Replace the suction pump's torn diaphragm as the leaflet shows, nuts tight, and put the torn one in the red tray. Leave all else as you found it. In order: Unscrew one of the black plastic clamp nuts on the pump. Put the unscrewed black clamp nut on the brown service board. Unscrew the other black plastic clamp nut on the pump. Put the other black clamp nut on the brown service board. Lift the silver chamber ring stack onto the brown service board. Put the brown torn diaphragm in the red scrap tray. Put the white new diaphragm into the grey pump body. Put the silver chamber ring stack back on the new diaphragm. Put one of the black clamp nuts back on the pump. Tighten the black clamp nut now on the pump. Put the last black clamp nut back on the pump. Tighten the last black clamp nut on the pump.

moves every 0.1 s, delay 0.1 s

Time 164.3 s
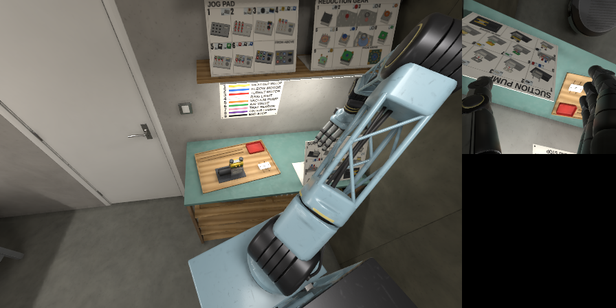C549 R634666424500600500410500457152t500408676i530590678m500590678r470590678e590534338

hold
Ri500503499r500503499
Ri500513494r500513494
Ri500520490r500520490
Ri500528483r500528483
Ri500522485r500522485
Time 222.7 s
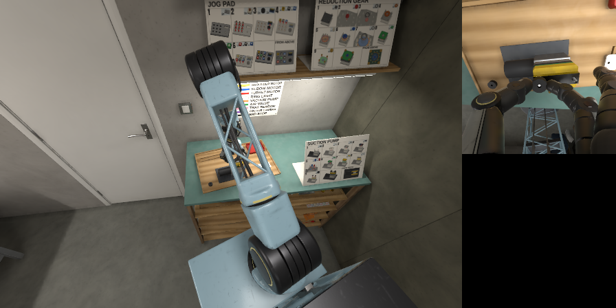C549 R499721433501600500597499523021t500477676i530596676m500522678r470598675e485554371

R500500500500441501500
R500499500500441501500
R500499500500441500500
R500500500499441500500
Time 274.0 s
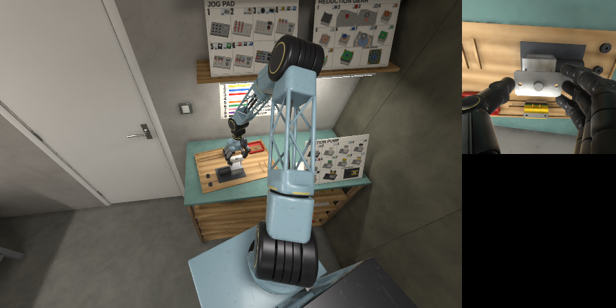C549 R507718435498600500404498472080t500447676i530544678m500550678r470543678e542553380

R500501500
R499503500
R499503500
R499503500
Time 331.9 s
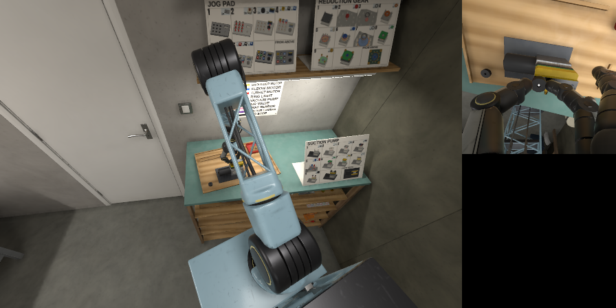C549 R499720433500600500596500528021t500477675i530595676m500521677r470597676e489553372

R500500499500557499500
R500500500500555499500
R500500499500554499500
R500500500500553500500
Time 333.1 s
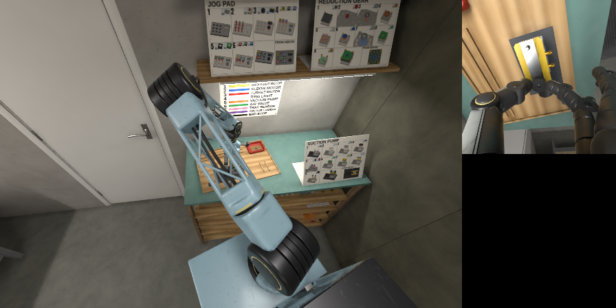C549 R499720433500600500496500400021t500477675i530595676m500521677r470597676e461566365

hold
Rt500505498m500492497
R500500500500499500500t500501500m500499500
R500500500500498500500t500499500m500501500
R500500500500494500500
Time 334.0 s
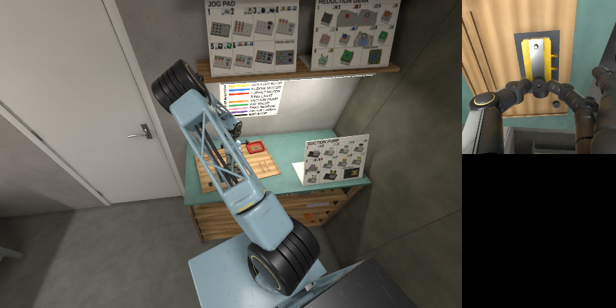C549 R499721433500600500516500401025t500475676i530595676m500523678r470597676e465563366

R499502500500460500500t500495500
R500501500500479500500t500498500i500512494r500512493
Ri500516491m500501500r500516490
Ri500521487r500520487
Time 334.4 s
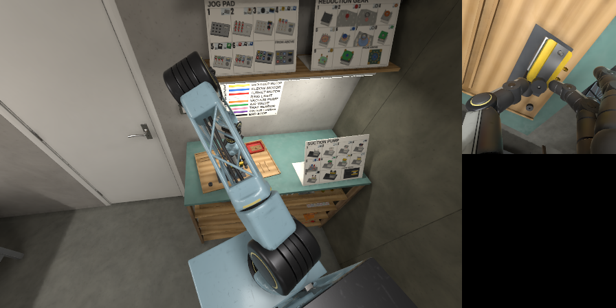C549 R499721433500600500570500429034t500470676i530599674m500527678r470601674e472560368

Ri500517488r500515489
Rt500501500i500513490m500499500r500511491
Rt500505500m500496500
R500500499500501500500
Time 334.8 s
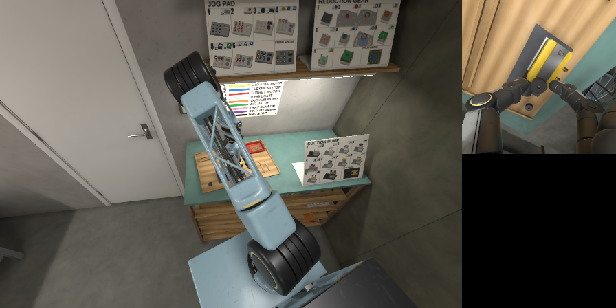C549 R499721433500600500570500429034t500470676i530621660m500527678r470620661e472560368

R500500500500502500500t500505500m500496500r500504496
Rt500505500m500496500
R500499500500502500500t500505500m500496500
R500499499500503500500t500499500m500495500
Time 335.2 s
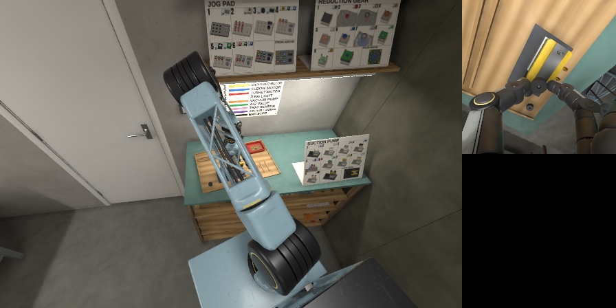C549 R499721433500600500569500427025t500475676i530624657m500523678r470621661e472560368

R500500500500505500500t500506498i500498502m500491497r500503497
R500500500500508500500t500513495i500494505m500480492r500499500
R500500500500515500500t500520492i500493506m500473487r500496503
R500499500500523500500i500492506r500494504
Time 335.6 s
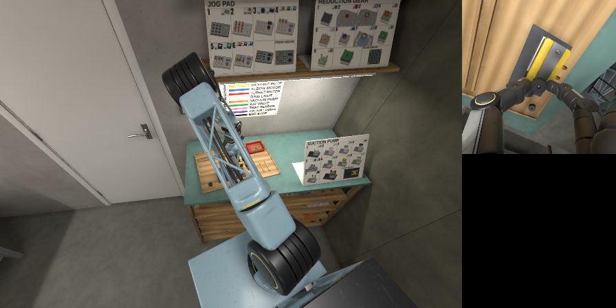C549 R499721433500600500565500424022t500476676i530623658m500521678r470619662e471560368

R500499500500527500500t500520493i500492506m500472488r500496503
R500499500500527500500i500492506r500498502
R500499500500527500500t500519493i500492505
R500499500500528500500i500492505r500500499
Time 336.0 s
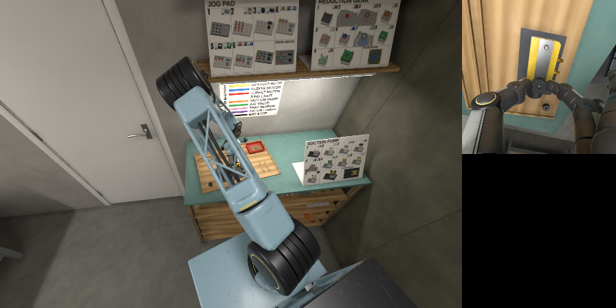C549 R499721432500600500539500408020t500477675i530614665m500520678r470608670e466563367

R500499500500528500500i500492505r500499500
R500500500500527500500i500492505m500472487r500496502
R500499499501527500500i500492504r500492504
R500499499501525500500i500493503
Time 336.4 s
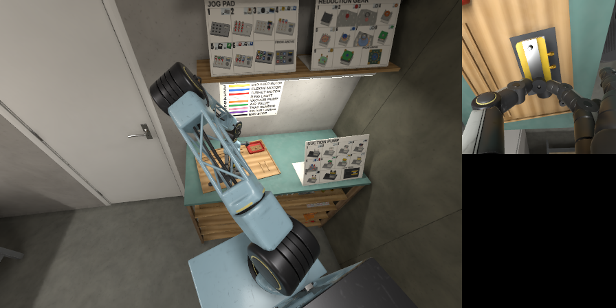C549 R499721433500600500502500400020t500477676i530604671m500521678r470608670e462566365

R500499500500517500500i500495502r500493504e490507497
Ri500496502r500494503
hold
hold
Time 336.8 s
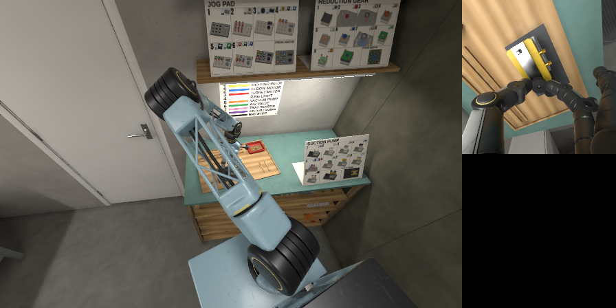C549 R499722432500600500474500404020t500477676i530596675m500521678r470599674e458569364

Rt500514494m500478491
Rt500505499i500501500m500492498r500501500
Rt500499500m500501500
hold
Rt500499500
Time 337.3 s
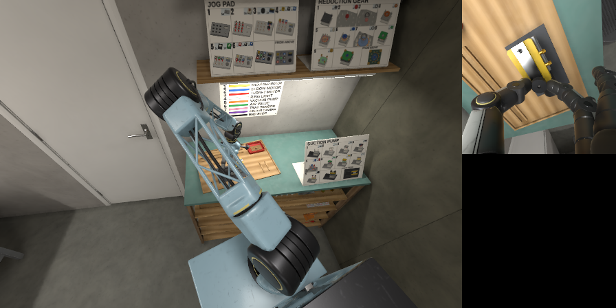C549 R499721433500600500474500404024t500476676i530595676m500523678r470597676e458569364

Rm500500499
Rt500497499m500502499
Rt500494500i500509495m500505500r500509495
Ri500516491m500506500r500515491
Ri500521487m500503500r500520487
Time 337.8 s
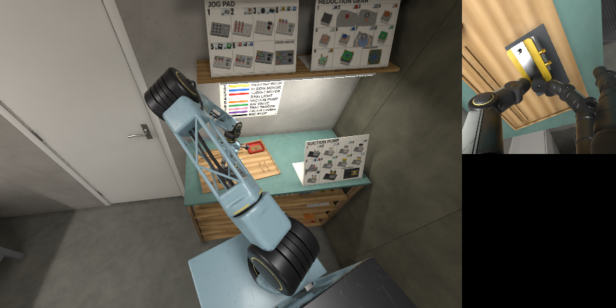C549 R499721433500600500473500404031t500472676i530600674m500526678r470601674e458569364

R501499500500498500500i500516489m500501500r500515489
R501491500500488500500i500513490r500513490
R499482499500475500500i500509493
R494478496500462500500i500506495r500505496
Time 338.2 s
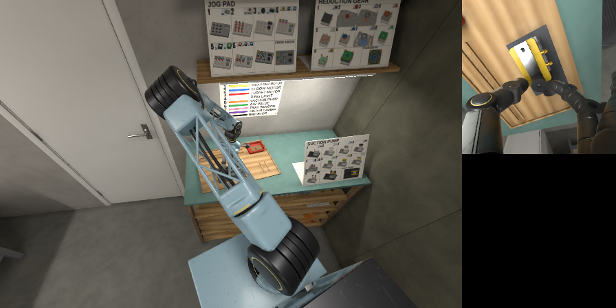C549 R499719432500600500484500401035t500470676i530620661m500528678r470621660e459567364

R489480492500453500500r500502498
R483487488500447500500
R478494484500445500500i500503497r500501499
R475499482500445500500
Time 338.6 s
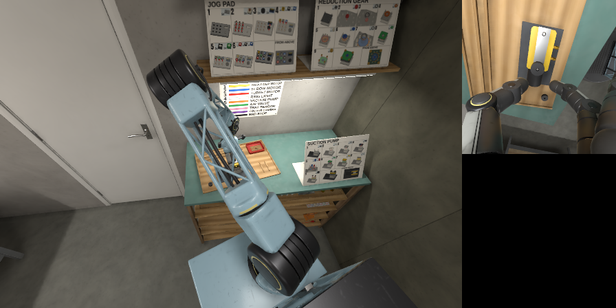C549 R494713429500600500549500413035t500470676i530621660m500528678r470624658e465556360

R474500482500444500500
R474500482499443500500
R475500482499442500500
R475502482500442500500i500504496
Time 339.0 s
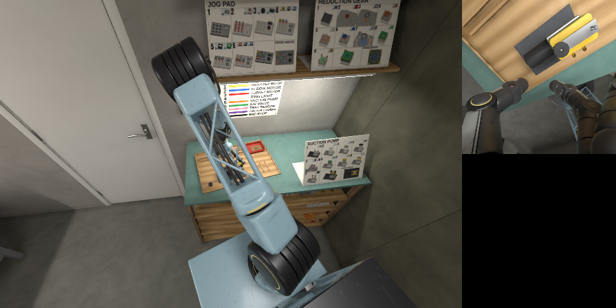C549 R484713422500600500596500474035t500470676i530622660m500528678r470624657e471549358

R475504482500442500500
R476508482499443500500
R476512483499443501500
R479517485499443501500
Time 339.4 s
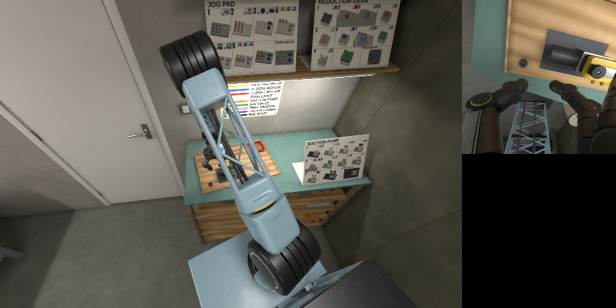C549 R474715415501600500585499552035t500470676i530622660m500528678r470624657e476545358

R482520487500442501500
R485524489500442500500
R488527491500443500500
R493533494499451500500
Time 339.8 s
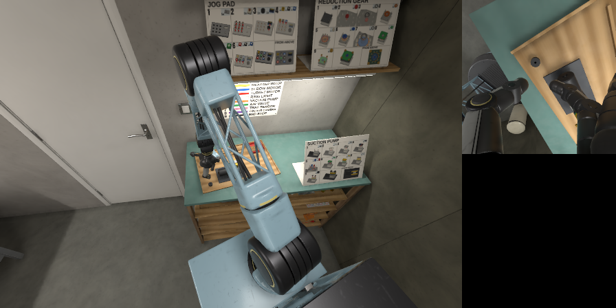C549 R466724410501600501520499598035t500470676i530622660m500528678r470624657e480548363

R496536497499462501500
R498535498500477501500
R499529499
R500518499
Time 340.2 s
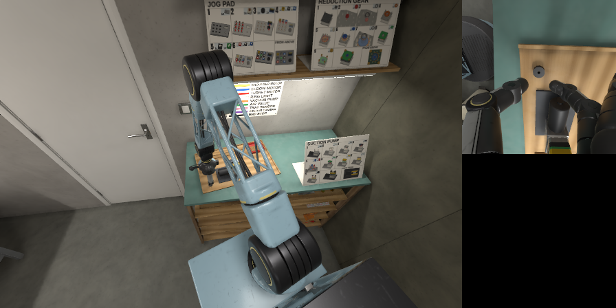C549 R465736408500600500474500597035t500470676i530622660m500528678r470624657e482558372

R501507500500501500500
hold
hold
R500500500
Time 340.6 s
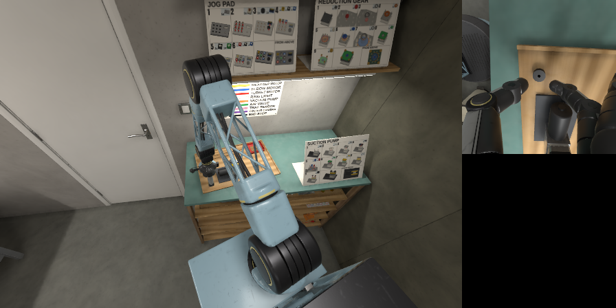C549 R465741408500600500473500596035t500470676i530622660m500528678r470624657e481562375

R500502500
R500507500
R500513500
R500519500
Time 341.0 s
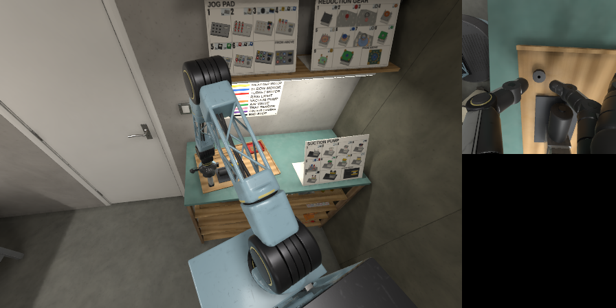C549 R465742409500600500473500596035t500470676i530622660m500528678r470624657e481563375

R500520499
R500516499
R500510500
R500505501
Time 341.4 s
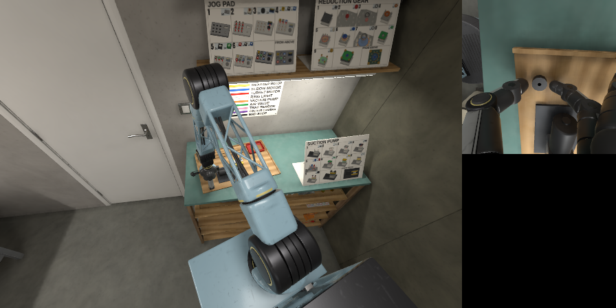C549 R465749408500600500473500596035t500470676i530622660m500528678r470624657e479569378

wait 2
Rt500501500i500503497
Rt500505500m500497500
Rm500496500
Rt500505500m500496500
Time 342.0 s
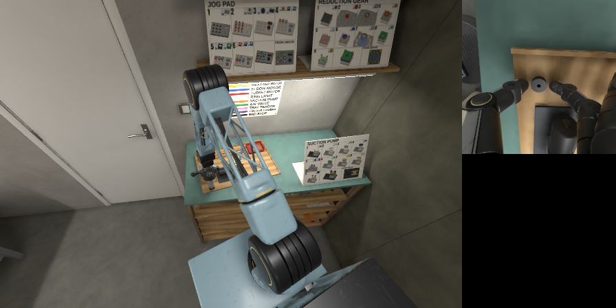C549 R465750408500600500473500596034t500470676i530621660m500528678r470624657e479570379

Rt500505500m500496500
Rt500505500m500496500
Rt500505500m500496500
Rt500502500m500499500
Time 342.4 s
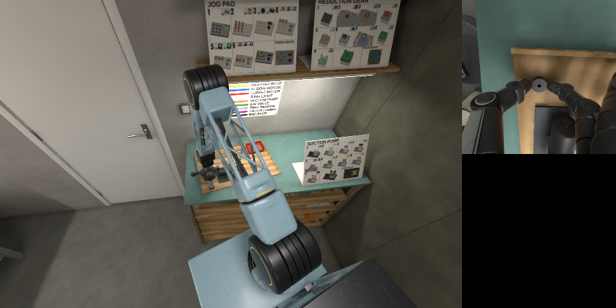C549 R465750408500600500473500596025t500475676i530621660m500523678r470624657e479570379

Rt500505498i500502498m500492497r500497503
R500500500t500508496i500498502m500486495r500493506
Rt500510496i500494505m500484494r500493506
R500494499t500510496i500492506m500484494r500492506
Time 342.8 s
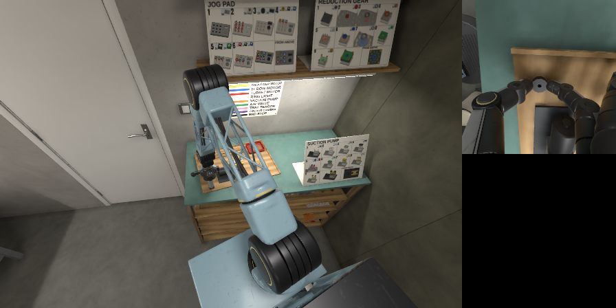C549 R465750408500600500473500596022t500478676i530619662m500522678r470622659e479570379

R500485500i500492506r500492506
R500471500i500494504r500492506
R500459500500499500500i500495504r500492505
R502454500500488500500i500495503r500492505
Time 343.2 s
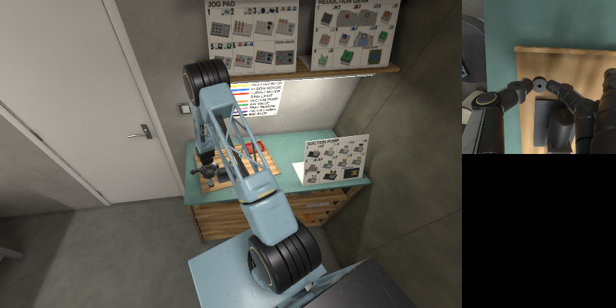C549 R465742408500600501473500596021t500478675i530610669m500522677r470611668e480565376

R503454502500473500500i500495503r500492505
R507459503499459500500r500492505
R510463507499449500500i500496502r500493504
R516469509499445500500
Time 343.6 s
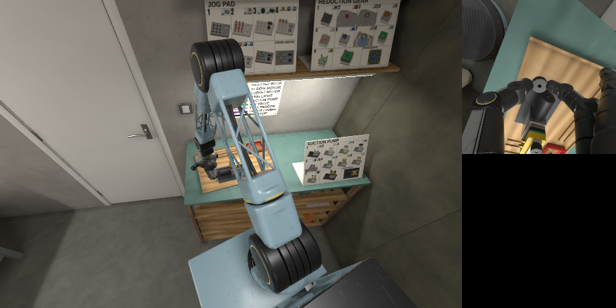C549 R466725409500600501436499577021t500478675i530605672m500522677r470602674e489550370

R520474512499445500500i500496502
R524480514499447500500i500496502
R526485516500448500500
R528490516500449500500
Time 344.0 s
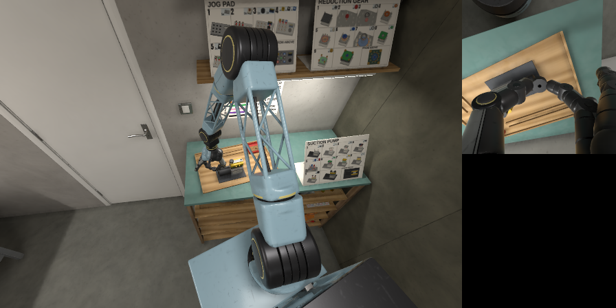C549 R474715414500600500401500511021t500478675i530600674m500522677r470599675e508544371

R528495516500450500500i500497501r500499500
R528498517500451500500
R528500517500452500500
R527499516500453500500i500497501r500497501
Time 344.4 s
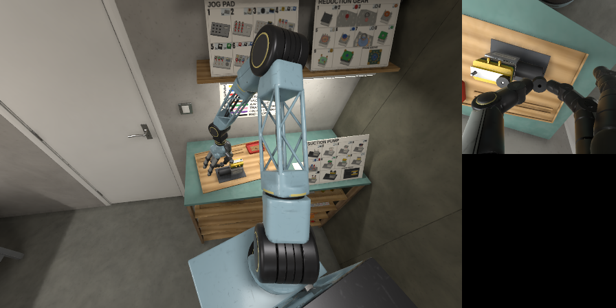C549 R486712421500600501417500444021t500478675i530597675m500522677r470597675e528546375

R527500515500454500500
R526500515500454500500
R526501515500455500500
R525500515500456500500
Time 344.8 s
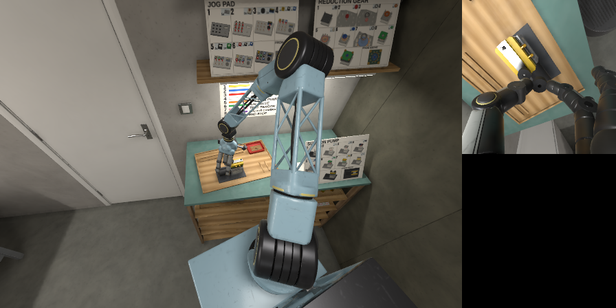C549 R496712427500600500468500405021t500478675i530594676m500522677r470595676e547551378

R525500514500456500500
R524500514500457500500
R524501514500458500500
R523501514500459500500
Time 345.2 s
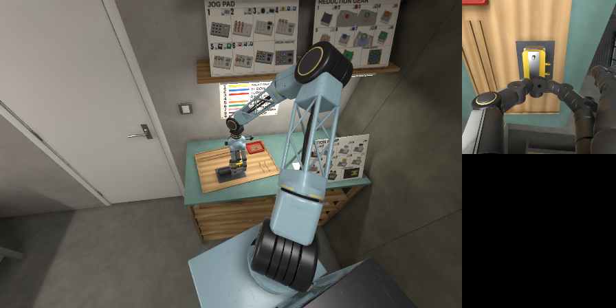C549 R507712433500600500529500404021t500478675i530594676m500522677r470595676e563558379

R520506511500465501500e531521501
R515510509500474501500e524520503
R509510505500486500500e512513503
Re503504501
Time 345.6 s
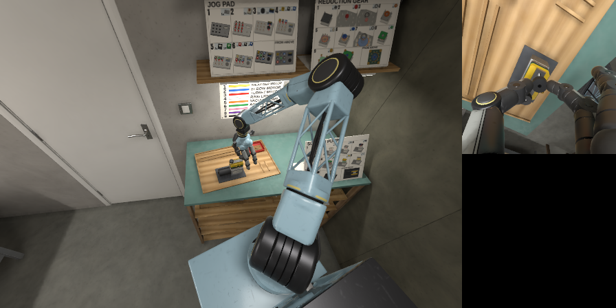C549 R514715437500600500567500426021t500478675i530594676m500522677r470595676e575566379

hold
hold
hold
hold
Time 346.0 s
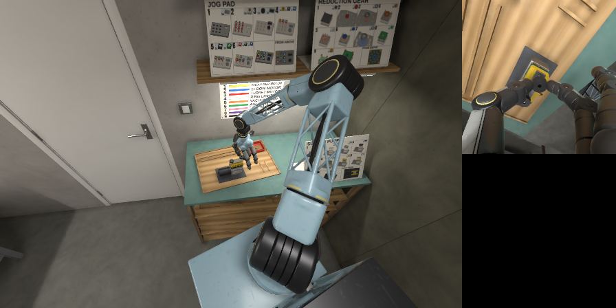C549 R515716437500600500568500427021t500478675i530594676m500522677r470595676e576567379

R499502500
R499504500
R499505500
R499503500
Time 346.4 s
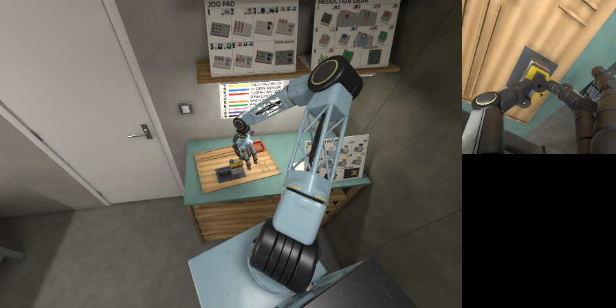C549 R514716437500600500568500427021t500478675i530594676m500522677r470595676e576567380

R500502500
R500503500
R500504500
R500504500
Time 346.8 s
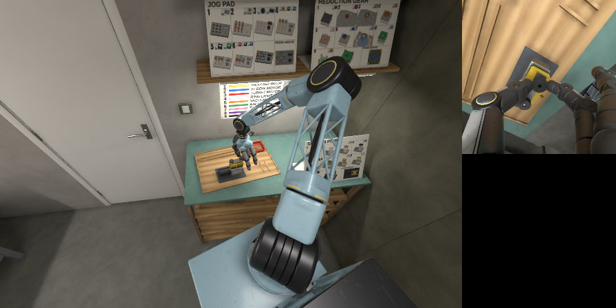C549 R514718437500600500568500427021t500478675i530594676m500522677r470595676e575568380

R500505500
R501504500
hold
R500500500
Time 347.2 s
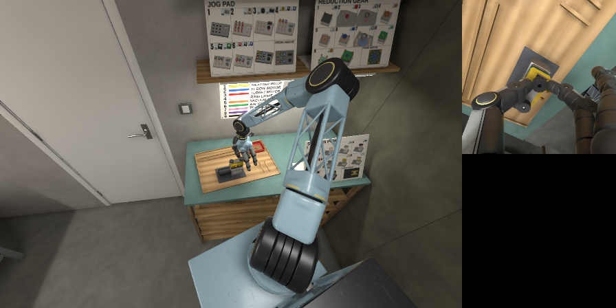C549 R514720437500600500568500427021t500478675i530594676m500522677r470595676e575569381

hold
hold
R500500500500508500500
R500500500500518500500
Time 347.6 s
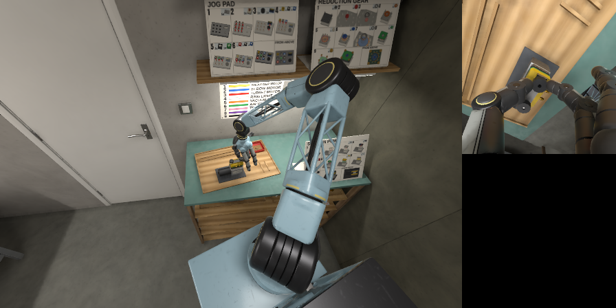C549 R514720437500600500568500427021t500478675i530594676m500522677r470595676e575569381

R500500500500529500500
R500500500501538500500
R500500500500545500500
R500500500500548500500e480487500
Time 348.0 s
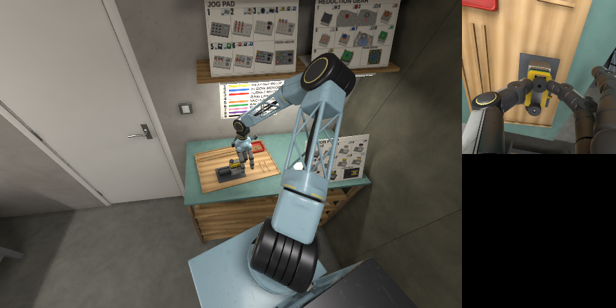C549 R514720437500600500538500407021t500478675i530594676m500522677r470595676e570566381

R500500500500550500500
R501500500500551500500
R500500500500552500500
R500500500500553499500
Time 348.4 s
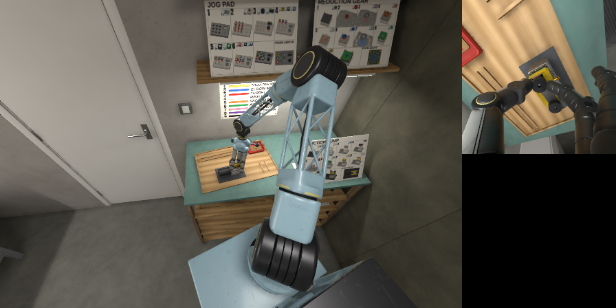C549 R514720437499600500470500405021t500478675i530594676m500522677r470595676e561561381

R500500499500554499500
R500500499500555499500
R500500499500556500500
R500500499500558500500
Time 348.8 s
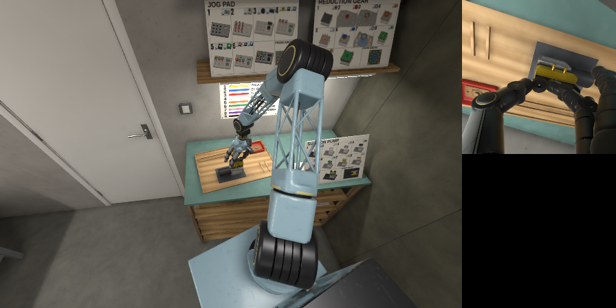C549 R515720437500600500408500461021t500478675i530594676m500521677r470595676e549556381

R500500499500559500500
R500500499500560499500
R500500499500560499500
R500500499500560499500
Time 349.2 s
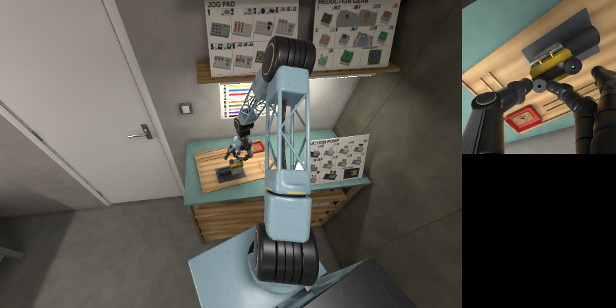C549 R515720437500600500409500542021t500478675i530594676m500521677r470595676e537552380

R499500499500559500500
R500500500500559500500
R500500500500560500500
R499500500500560499500
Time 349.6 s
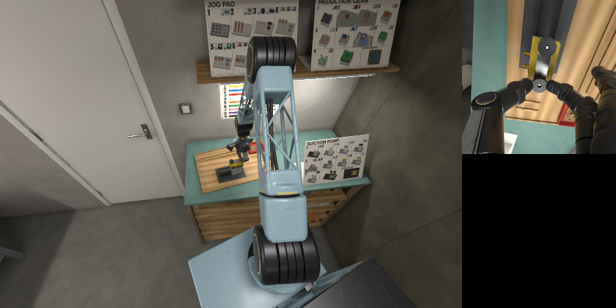C549 R514720437500600500470500596021t500478675i530594676m500521677r470595676e524551379

R499500500500560499500
R499500500500559500500
R500500500500559500500
R500500500500559500500
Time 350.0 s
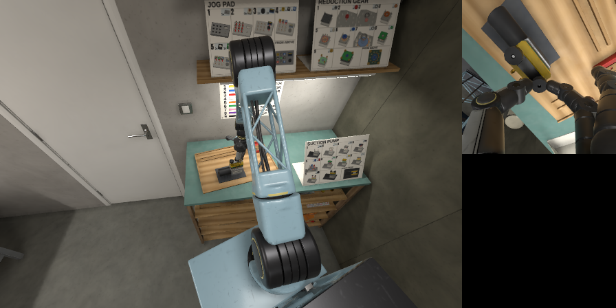C549 R514720437500600500543500590021t500478675i530594676m500521677r470595676e512551378

R500500500500560499500
R500500500500559499500
R500500500500557499500e472507495
R500500500501556499500
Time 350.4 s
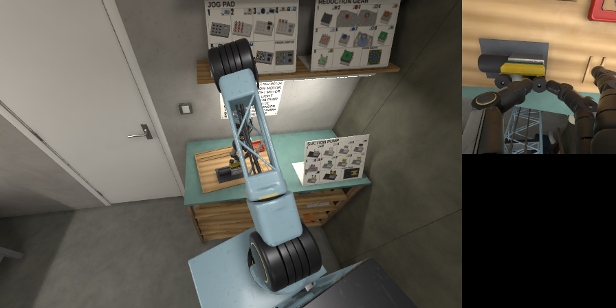C549 R514720437500600500598500519021t500478675i530594676m500521677r470595676e499554377

R500500500501557500500
R500500500500556500500
R500500500500555500500
R500500500500554499500
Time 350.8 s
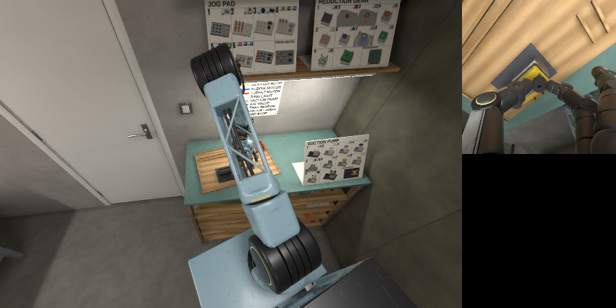C549 R514720437500600500582500443021t500478675i530594676m500521677r470595676e488557375

R500500500500553499500
R501500500500552500500
R501500500500551500500
R501500500500548499500
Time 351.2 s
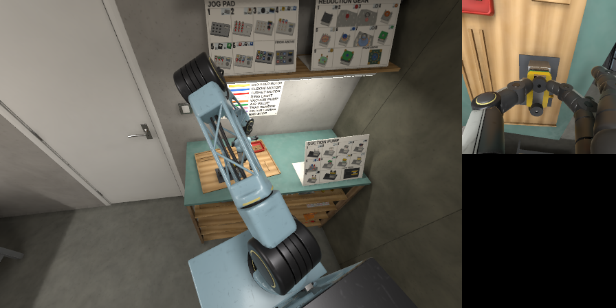C549 R514720437500600500522500402021t500478675i530594676m500521677r470595676e477562373

R500500500500532499500
hold
R501500500500502500500
hold
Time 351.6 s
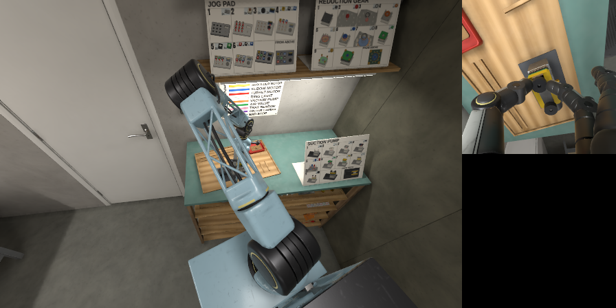C549 R514720437500600500485500401021t500478675i530594676m500521677r470595676e470566372

R500500500
R500499500500500500500t500506498m500491497
R500499499t500501500m500499500
R500498499500499500500t500499500m500501500
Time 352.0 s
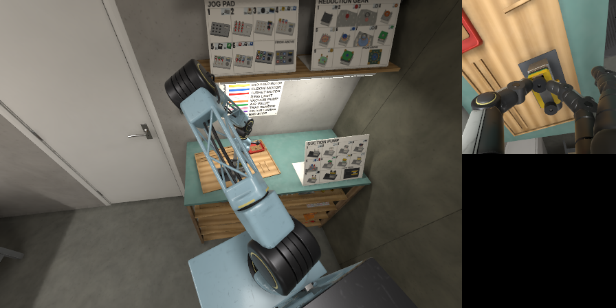C549 R514720437500600500485500401021t500478675i530594676m500521677r470595676e470566372

R500499499500497500500
R500499499500488500500t500499500m500501500
R500500500500471501500m500501500
R500500500500456501500t500496499m500504500
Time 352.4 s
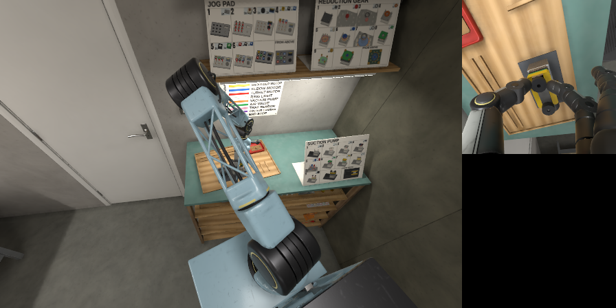C549 R514720437500600500496500400025t500475676i530594676m500523677r470595676e471565372

R501500500500450500500
R500499500500448500500t500496499
R499499499500447500500i500509496m500501500r500509496
R500499500500447501500t500498500i500517491r500519490
